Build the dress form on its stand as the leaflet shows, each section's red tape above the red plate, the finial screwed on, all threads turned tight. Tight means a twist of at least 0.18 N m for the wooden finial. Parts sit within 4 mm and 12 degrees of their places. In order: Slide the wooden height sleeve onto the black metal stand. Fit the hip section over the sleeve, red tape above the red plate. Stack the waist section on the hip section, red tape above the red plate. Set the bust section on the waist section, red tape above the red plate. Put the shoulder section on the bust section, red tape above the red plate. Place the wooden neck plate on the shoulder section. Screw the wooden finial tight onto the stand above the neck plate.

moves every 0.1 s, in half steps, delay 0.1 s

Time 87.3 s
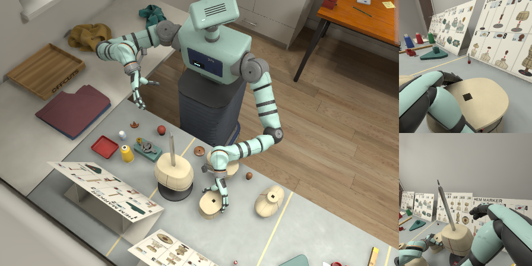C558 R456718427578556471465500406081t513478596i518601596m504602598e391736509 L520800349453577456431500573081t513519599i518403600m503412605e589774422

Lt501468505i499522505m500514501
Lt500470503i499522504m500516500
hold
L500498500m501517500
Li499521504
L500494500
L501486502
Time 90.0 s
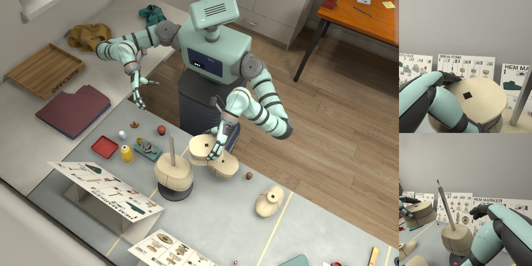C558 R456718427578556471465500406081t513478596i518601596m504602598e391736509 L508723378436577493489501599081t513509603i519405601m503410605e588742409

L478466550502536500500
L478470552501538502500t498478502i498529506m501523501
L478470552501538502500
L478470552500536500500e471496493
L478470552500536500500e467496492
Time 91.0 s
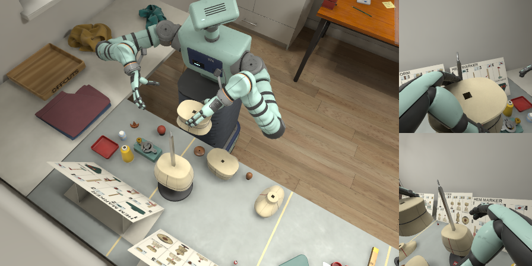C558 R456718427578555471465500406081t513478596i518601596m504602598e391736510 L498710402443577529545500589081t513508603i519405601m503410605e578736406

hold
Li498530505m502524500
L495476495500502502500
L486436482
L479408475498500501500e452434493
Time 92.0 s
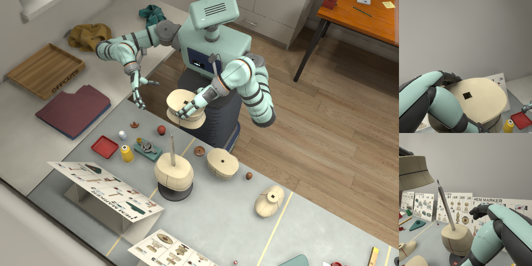C558 R456718427578555471465500406081t513478596i518601596m504602598e391736510 L490681390442575530547501588081t513508603i518406601m503410605e563715406

L449496435m503525500
L452516440
L467516457
L487506485
L500500500
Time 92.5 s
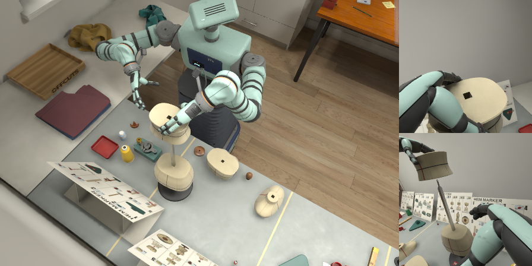C558 R455718426578555471465500406081t513478596i518601596m504602598e391736510 L478682375441575530547501588081t513508603i519406601m503410606e549711408

hold
hold
hold
L501508502500500498500
L503520503e495526497
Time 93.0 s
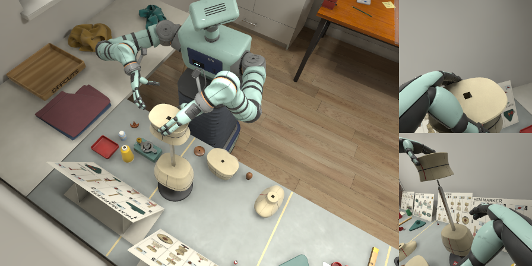C558 R456718427578555471465500406081t513478596i518601596m504602598e391736510 L478683375441575529547502588081t513508603i519406601m503410606e549712408

L503530503t498479501i497530505e499536494
L501540502
L503542503
L503546503500500500500
L501564502
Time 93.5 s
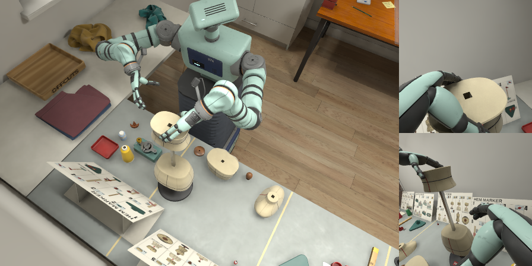C558 R456718427578555471465500406081t513478596i518601596m504602598e391736510 L479694375441576529547502588081t514508603i519406601m503410606e551721406

L501586502
L501596502e515584499
L501596502e511586507
L501596502e512582511
L501596502e513580515
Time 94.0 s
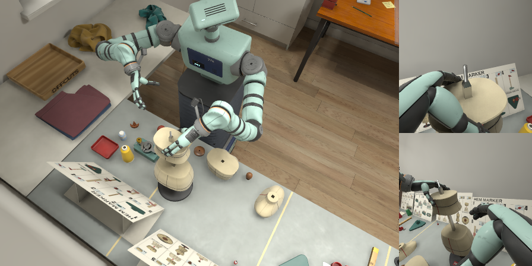C558 R456718426578556471465500406081t513478596i518601596m504602598e391736510 L478719375441576529546502589081t514508603i519406601m503410606e556742406

L501596502e512578519
L501592502e511572523
L501572502t498478501i497531505m502524501e507554522
L501550502e503536515
L501532504500500498500
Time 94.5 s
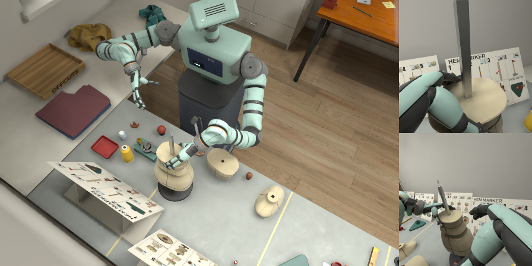C558 R456718427578556471465500406081t513478596i518601596m504602598e391736510 L479743375441576529546502589081t514508603i519406601m503410606e560762411

L501520502
L501510502
hold
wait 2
L501498502500500500500t499489502i498516505m501512502
L501496502t500499500i500500501m500500501
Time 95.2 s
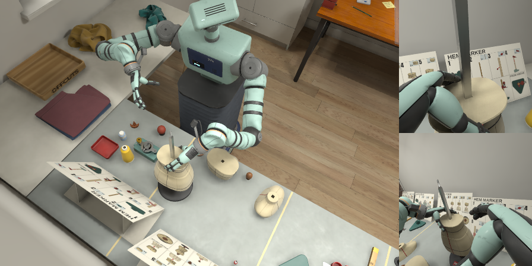C558 R456718427578555471465500406081t513478596i518601596m504602598e391736509 L479747375442576529546502589081t514508603i519405601m503409606e561766413

Lt500501500i500499500m500499500
L501494502t500501500i500500499m500499499
Lt499501500i499501499m500499498
L503492503t499500500i499499499m500498498
L511486496t499507497i499491494m501492494
L523478491t499514491i499486488m501488490
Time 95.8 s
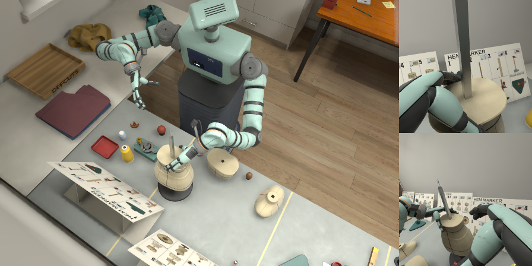C558 R456718427578555471465500406081t513478596i518601596m504602598e391736509 L479747375442576529546502589081t514512603i519402599m503406604e561765413

L530472486t500512492i499489491m500491493
L534464485t501506495i500496497m500497498
L541456481t500501499i500502502
L546452478i500504504
L530466486t499500500i500505504
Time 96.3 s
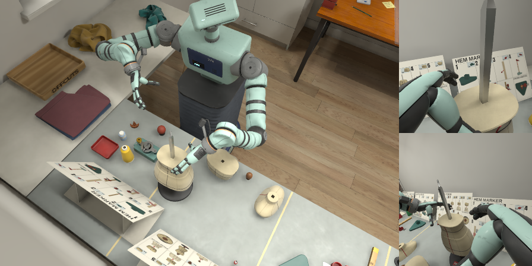C558 R456718427578555471465500406081t513478596i518601596m504602598e391736509 L487739371442576529546502589081t514524595i518391591m504397597e566759410

Li500504504
Li500504503
hold
hold
hold
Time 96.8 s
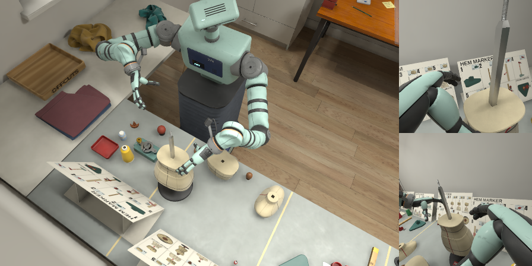C558 R456718427578555471465500406081t513478596i518601596m504602598e391736509 L491735369442576529546502589081t513524595i518397596m504397597e568756409

R537524498500504500500 L537524500501498502500i500501500m500501500e520530513
R572550492500508500500 L573552496503494505500t500494503i500505502m500504501e549556528
R585558489500508502500 L588564492503492505500t500499500i500501500m500501500e558560534
R585558489500508502500 L588564492503492503500t500493503i500505502m500503501e557556538
R582560490500508500500 L583564495503494503500t500486506i500509504m500505502e552552541
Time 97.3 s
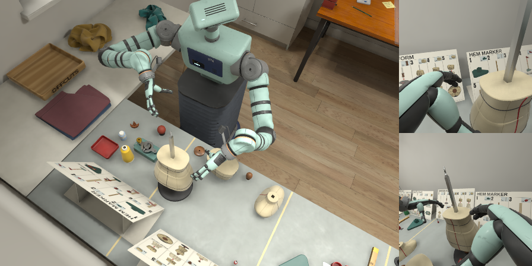C558 R470729424576556467460500408081t513478596i518601596m504602598e395740503 L506747367438574527542502591081t513521597i518400597m504399598e577766414

R580560492500508500500 L581562494503494503500t500502499i500498499m500499500e547548544
R580558492500508500500 L581562494503494503500i500495498e543546545
R580558492500508500500 L583562495503494503500i500493498e539542546
R580560492500508500500 L583562497503494505500
R578560489500510500500 L580560500503494505500
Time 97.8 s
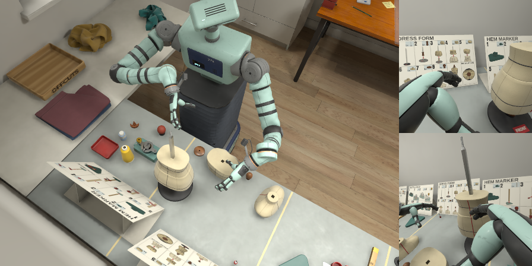C558 R493746421573556461453500412081t513478596i518601596m504602598e408751488 L529764365433570525536501593081t513522597i518398597m504399598e591779427

R573568486500510500500 L573554511503500503500
R565574484500510502500 L564546525505510505500
R550578479500512502500e567566493 L554536543506520508500e524516536
R539582474500512500500e566576509 L542524557506526510500e525512533
R531582472500512500500e563578521 L532514567506532510500e528504529
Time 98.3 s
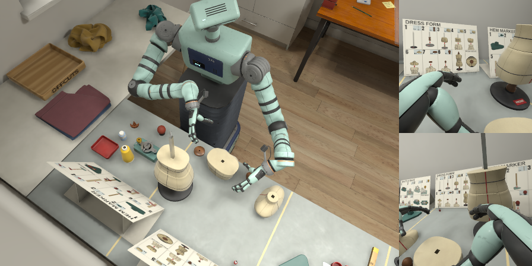C558 R511767415568557454444500417081t513478596i518601596m504602598e428767480 L547778372431564534544499590081t513522596i518398597m504399598e600787439

R522574474500510500500e551558518 L526508566506532510500
R510544484500506500500 L513504542503522507500
R501514496
R496500501 L497496503
hold
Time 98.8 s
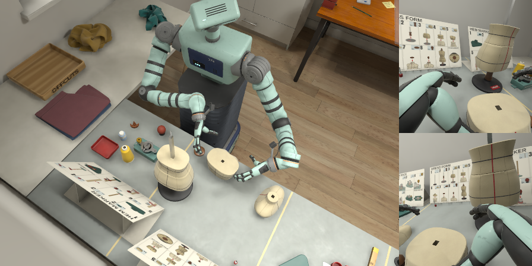C558 R515780410566557450440500420081t513478596i518601596m504602598e438779483 L552780383435559548559501580081t513522596i518398597m504399598e605788445

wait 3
R498496501 L497496503
hold
hold
L499498504
hold
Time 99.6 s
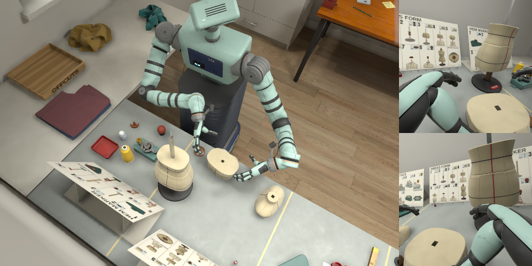C558 R515780410566557450439500420081t513478596i518601596m504602598e438779483 L551780383435559548560500580081t513522596i518398597m504399598e605788445

R502512500500502500500t500502501i500499500m500499500 L497510503t500499501i500503501
R508538500500506500500t500508503i500496502m500497501 L490536506t500495503i500506503m500502501
R513558499500506500500t500502501i500499500m500499500e518518510 L486556509t500499501i500503501m500501500
R513566495500504500500t500508503i500495502m500497501e515514508 L487564511502496499500t500494503i500504502m500502501
R512560493t501514505i499491504m500494502e513510505 L487560513500492498500t500501500i500498499m500500501
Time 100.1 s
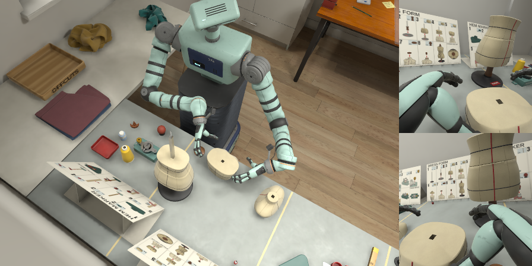C558 R517788409564557448437500422081t513482598i518599597m504600599e440782485 L550788384435559548560500580081t512520598i518403599m504400598e602791448

R512550491t501517506i499490504m500493502e516508502 L484550515
R514534491i500492503e517504498 L484534515500496500500
R514520491t500486495i501508497m500505499e518500494 L484520515
R510508494t500481493 L489508512
R504500499t499480492i500509497 L494500507
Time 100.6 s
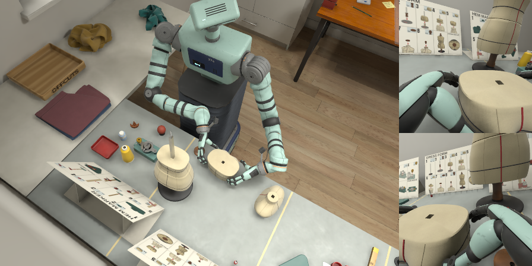C558 R521801406563557448436500423081t513494603i518591601m504594600e445784485 L545801387433559545556499583081t512520598i518401598m504400599e596798455

Rt499493496
R500496502t500499500
Rt500502501
Rt500503502i500494504m500494504 Lt500494503m500506504
Rt500509505i500489507m500489506 Lt500489506m500512506
Rt500512506 Lt500493502i500505502m500503500
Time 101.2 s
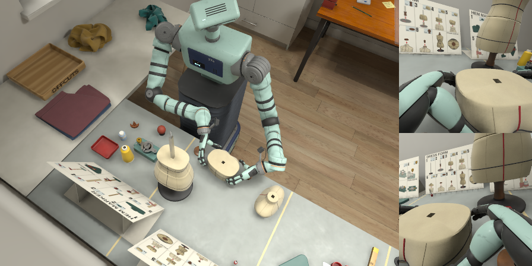C558 R521802405563557448436500423081t513479598i518599599m504599600e445784485 L545802388433559545556499583081t512520598i517400598m504401600e596799456

Rt500508503i500495502m500498500 Lt501485504i500512505m500503499
Rt500522504i500485504m500492501 Li500511504
Rt501533502i500477505m500488501
Rt502535501i500474505m500487502 Lt501493502i500506503
Rt504528502 L497498503t502498500i500503501m500498500
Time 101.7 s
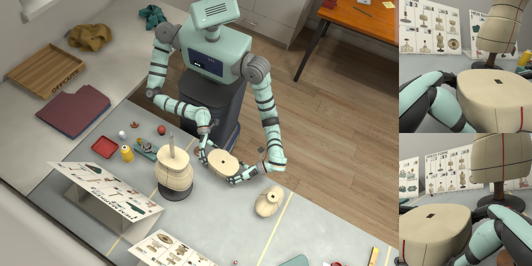C558 R521802406563557448436500423081t511494604i518589604m504585605e445784485 L545802388433559545556499583081t511511602i517404600m504407601e596798456

Rt507526501i499476502m500490500 Lt504500500i500502501
Rt508518502i499480502m500494500
Rt509512502i499486501m500498500
Rt509507502i499491501m500502500
Rt508506502m500503500 Lt505498501
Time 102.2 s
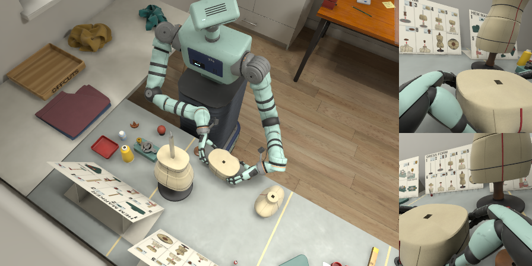C558 R521802406564557448437500423071t509497605i518585605m503577606e445783485 L545801387434559546556499583081t510513601i517403599m504405602e596798455

R504490501t506505501i499493501m500504500 L497492505
R504478501t505504501i499494501m500501500 L497480505i500502501
R502454500t505504501m500501500 L495454505t505496502
R498424501t504504501i500496501e498480481 L490424506e515482479
R489404504500500500500t504503501e491470477 L484404509e517478473
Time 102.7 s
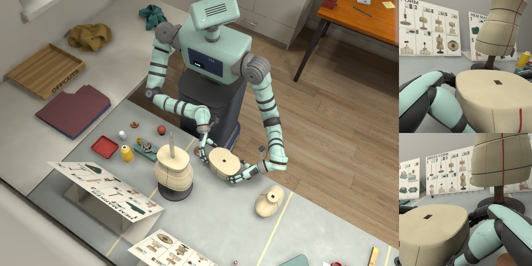C558 R521797406564557448437500422075t510494604i517584605m503580606e445783484 L545797387434559546556499583081t510514601i517404600m504405602e598797454

R480398506500498500500e484470480 L477400511500496500500t506495502e517474469
R472400506498496500500e479468483 L470400514500494500500i500501501
R468402507498496500500t504503501e475466482 L464402514500492502500
R465402508500496500500e475462482 L464402514500492502500
R465402508500494500500t504502501e477460482 L464402514500494502500i500501500
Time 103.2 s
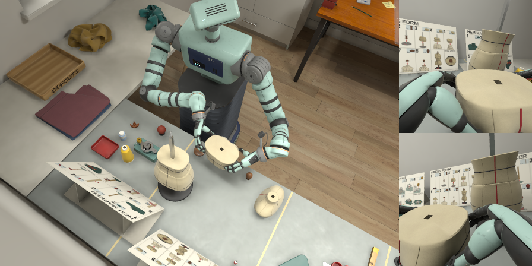C558 R514771407565557450439500421076t510494604i517584605m503581606e439774479 L539771389432560543553499585081t511514601i516403600m504405602e603789445

R466402506i501496501e477456482 L463402516500494502500
R465404508500496500500e478452480 L463404516500494502500
R463404510500494500500e475450484 L461404516500492502500
R461404509498494500500e474448488 L457404517500492500500t505495501
R457406510498494500500 L455406518500492500500
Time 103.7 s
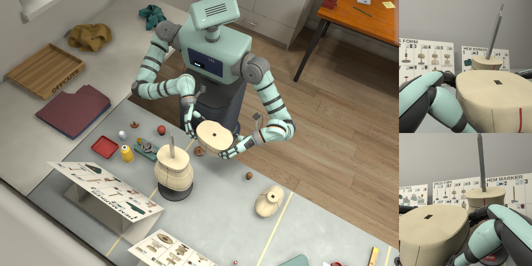C558 R504746408567557454443500418076t510494604i517584605m503581606e432762475 L530746392430560540549500587081t511514601i516403600m504405602e606775432

R452410511500492500500 L450410521500492502500
R448412513500492500500 L448412523500490502500t505496502e482428453
R446412512498492500500 L446414522500490502500e474426453
R446414512498492500500 L444416522500490502500e471420458
R444416512500492500500 L444414522500490502500e466418461
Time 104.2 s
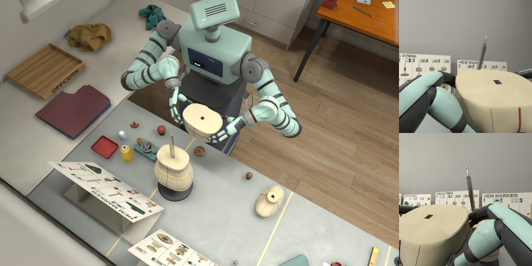C558 R490722411571557458449500414077t510494604i517585605m503581606e422748475 L516722397428560535543499590081t511514601i516403599m504405602e603753418

R458432511500492500500 L459432519500492502500e469436472
R482468508 L481468512
L495488505
L500496502t504495502i501502501
R503496503
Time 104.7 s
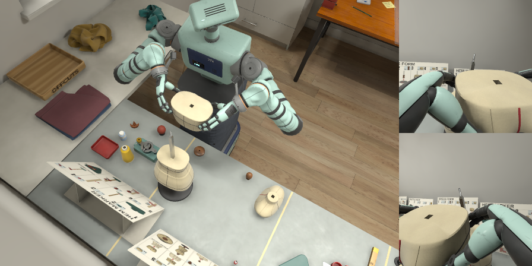C558 R481709412573557462453500412077t510494604i517585605m503581606e417739476 L508709399426560532539500592081t511514601i516403599m504405602e598740413

R497474495498498500500 L492474498500496500500
R488436483498496500500 L484434488498494500500
R482412473496494499500 L480410479496492499500e457430480
R481404469496494499500 L479402477496490499500e449426482
R478410462497494497500 L476408472498492500500e444434485
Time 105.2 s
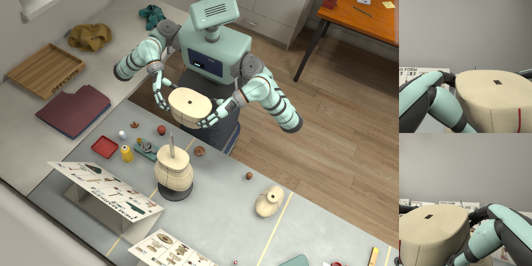C558 R478698408574557463456499410077t511494604i517585605m503581606e419731474 L506698396426560529536500593081t511514601i516403599m504405602e593730410

R474420455497494497500 L472418463498492501500e436448485
R466444443496496499500 L463442446t504495501
R459474429 L455474430498496501500
R458496425 L451498427t503494502i501503502m500501501
R462512432 L456514432
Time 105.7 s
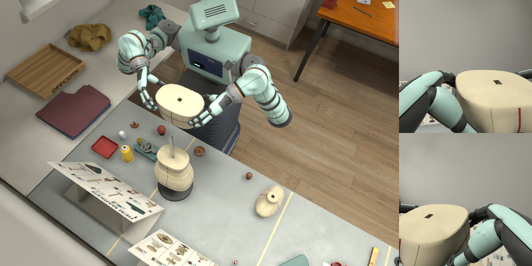C558 R469681392576556466461498408077t511494604i517585605m503581606e427717470 L498680382425561525532501595081t512514601i516403599m504405602e577716407

R475514455 L468514453
R491506484 L483506484
hold
L498498508498498500500
hold
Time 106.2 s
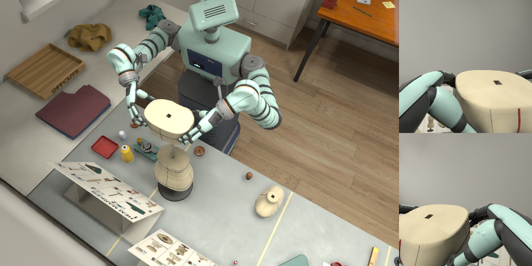C558 R463684381576555466460498408077t511494604i517585605m503581606e431715469 L491683371424561524532501595081t511514601i516403600m504406602e569717406

R501502502 L495502503
R501506502 L495506505500498500500
R501514504500498500500 L496514507
R503526507 L497526505
R503534505 L497536505
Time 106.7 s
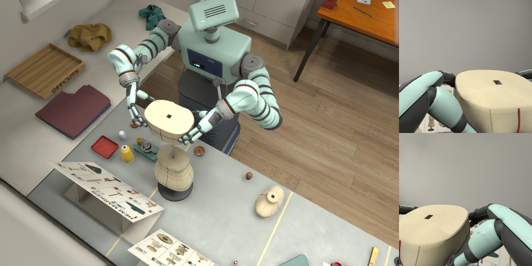C558 R463686381576555466460498408077t511493604i517585605m503581606e430717469 L491685371424561524531502595081t510513601i516403600m504406602e570719405

R503540503 L497540505
R503550503 L497548503e506546499
R503560505 L497560503e508554500
R503574505 L497574505e516562504
R501590502 L497590503e517572506
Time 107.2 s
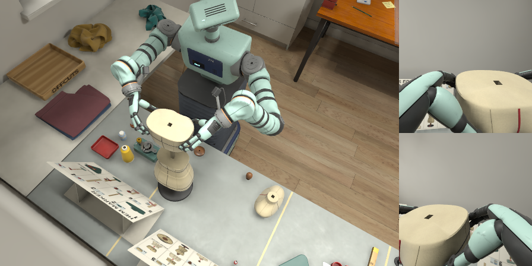C558 R463699382576555465460497408077t511493604i517585605m503581606e427729470 L491698371424561523531502595081t510513601i517403600m504406602e575729405

R501594502 L497596503e518576510
R503598503 L497600503t505495502e517576514
R503584503 L497586503e513566515
R503562505 L497562505t504494502
R503542505 L497542505
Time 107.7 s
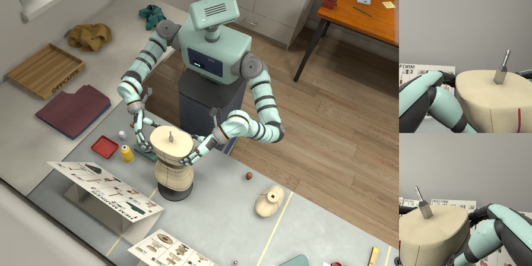C558 R463724382576555466460497408077t511493604i517585605m503581606e424749474 L491724371424561523531502595081t511514601i517403600m504406602e581748408

R503528503 L497528505
R503516503 L497518503
R503506505
hold
R503498503
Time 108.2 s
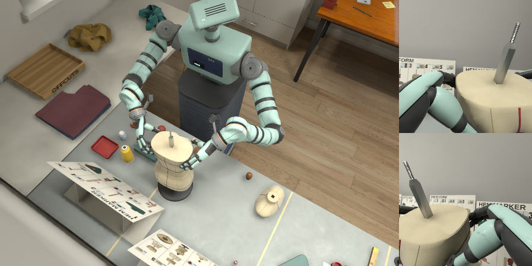C558 R463732382576555466460498408077t511493604i517585605m503581606e424754476 L491731371424561524531502595081t511513601i517403600m504406602e582753410

hold
Rt501501500i500498500 L497498505t502497501i500502501
R503496503t500501500i499500500 Lt499500500i500501500
Rt500499500i500501500m500501500 L497496503t500501499i500499499m500499499
R503494503t501498500i500502500m500502500 Lt500502499i500498499m500498499
Rt501498499i501502500m500503500 L499494504t499502499i500497498m500497498
R501494504t501498499i501502500m500504500 L499494504t499503499i500497498m500496498
R492490508t502492496i501507497m500511498 L508490502t501506497i501497498m500495497
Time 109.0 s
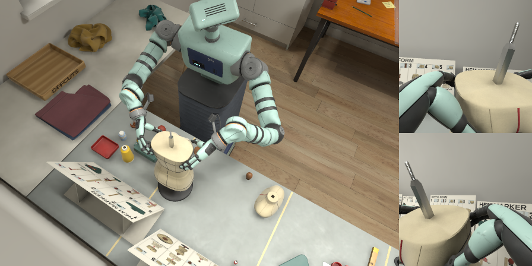C558 R463732382576555466461498408081t511491604i516588604m503583606e425754475 L491731371424561524531502595081t511515600i517400599m504405601e582753410

R476484513t502487494i501510494m500515494 L521484497t501506497m500495498
R470468516t502487493i501511493m500514493 L530468493t500504497i501500499m500497498
R469444518t500492495i501509494m500510494e491472496 L532446493t501502498m500498499
R469430518t499497498i500506495e492458492 L530430495t502501499i500501500
R474426516t500500499 L528424494
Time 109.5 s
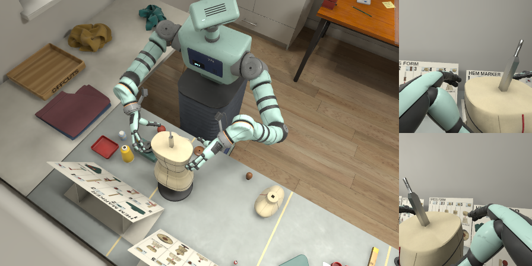C558 R458725384576555466460498408081t513478597i518598600m503599599e422750476 L497724369424561523531502595081t511522597i518399597m503399598e585748409

R481440512 L519440496
R490470508 L508470500
hold
Rt500499500
hold
